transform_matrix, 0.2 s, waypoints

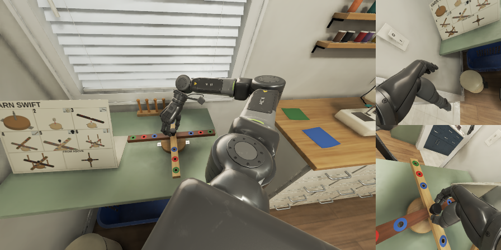R 304 -443 921, 1 0 -100, 21 98 0, 35, tips 15 21 124, 24 71 125, 6 71 125, -10 42 57, -22 41 51. L 399 295 1042, 0 0 -100, -91 42 0, 96, tips 15 12 123, 21 -106 124, 4 -106 125, -13 -107 122, -28 -104 102. Base. Head -62 43. Camera 49 -75 1384, 31 -65 -69, -89 -46 4
right matrix: -0.977 0.212 0.008 0.304 0.212 0.977 -0.002 -0.443 -0.008 0.000 -1.000 0.921; gripper: 0.035; thumb: 0.015 0.021 0.124; index: 0.024 0.071 0.125; middle: 0.006 0.071 0.125; ring: -0.010 0.042 0.057; little: -0.022 0.041 0.051
left matrix: -0.424 -0.906 -0.004 0.399 -0.906 0.424 -0.002 0.295 0.003 0.003 -1.000 1.042; gripper: 0.096; thumb: 0.015 0.012 0.123; index: 0.021 -0.106 0.124; middle: 0.004 -0.106 0.125; ring: -0.013 -0.107 0.122; little: -0.028 -0.104 0.102
base: 0.000 0.000 0.000
head: -1.091 0.742

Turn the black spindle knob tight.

right matrix: -0.753 -0.658 0.001 0.305 -0.658 0.753 -0.001 -0.443 0.000 -0.002 -1.000 0.921; gripper: 0.043; thumb: 0.014 0.017 0.124; index: 0.024 0.075 0.125; middle: 0.006 0.075 0.125; ring: -0.010 0.041 0.064; little: -0.021 0.039 0.056
left matrix: -0.425 -0.905 -0.005 0.400 -0.905 0.425 0.000 0.296 0.002 0.004 -1.000 1.041
